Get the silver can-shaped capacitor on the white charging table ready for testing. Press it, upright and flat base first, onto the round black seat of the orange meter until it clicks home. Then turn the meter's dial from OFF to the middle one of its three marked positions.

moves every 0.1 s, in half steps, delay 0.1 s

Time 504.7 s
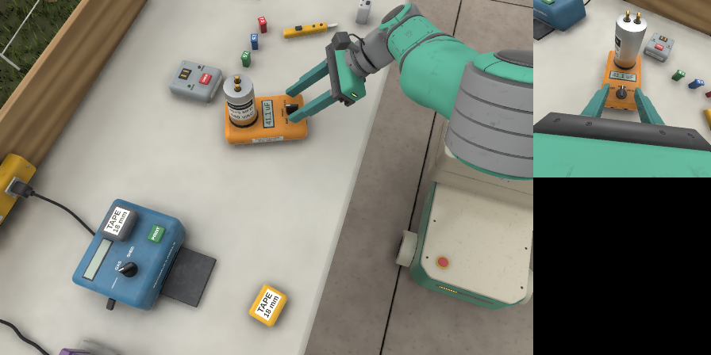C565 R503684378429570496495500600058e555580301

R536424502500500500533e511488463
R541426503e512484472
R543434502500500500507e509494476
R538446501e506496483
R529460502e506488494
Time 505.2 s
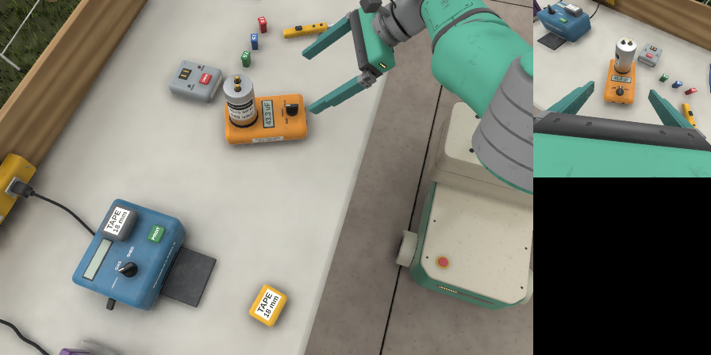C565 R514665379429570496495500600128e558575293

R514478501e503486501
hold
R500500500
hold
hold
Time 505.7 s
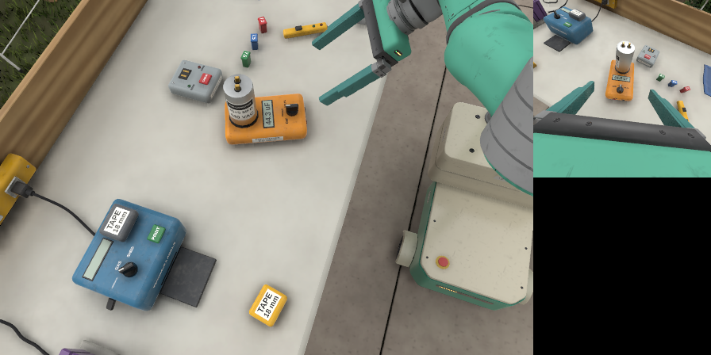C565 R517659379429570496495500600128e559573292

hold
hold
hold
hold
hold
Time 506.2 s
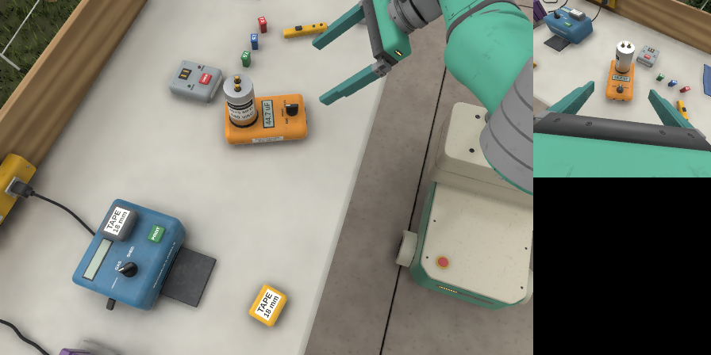C565 R518659379429570496495500600128e559573292

hold
hold
hold
hold
hold
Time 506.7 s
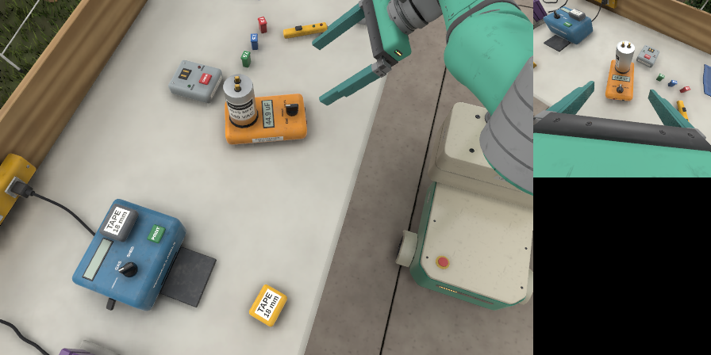C565 R518659379429570496495500600128e559573292

hold
hold
hold
hold
hold
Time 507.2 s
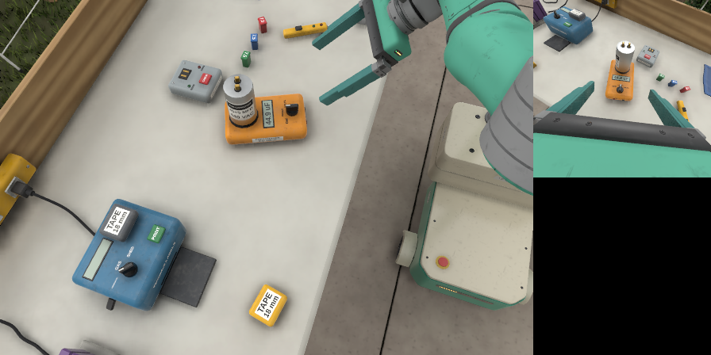C565 R518659379429570496495500600128e559573292

done
